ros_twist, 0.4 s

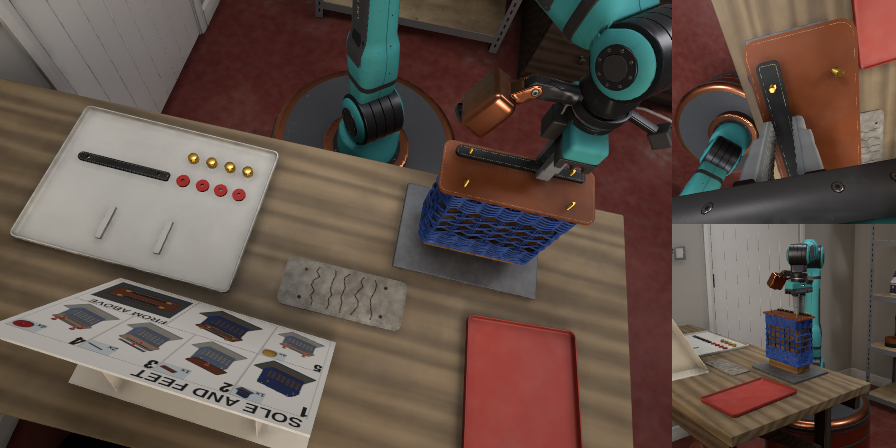R 448 227 258, 0 0 -100, 99 -17 0, 19. Base. Camera 823 -96 826, -41 2 -91, -6 100 5

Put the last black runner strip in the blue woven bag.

twist: {linear: {x: 0.000, y: -0.002, z: 0.018}, angular: {x: 0.00, y: 0.00, z: 0.00}}
gripper: {position: 0.034}
cmd_vel: {linear: {x: 0.000, y: 0.000}, angular: {z: 0.000}}
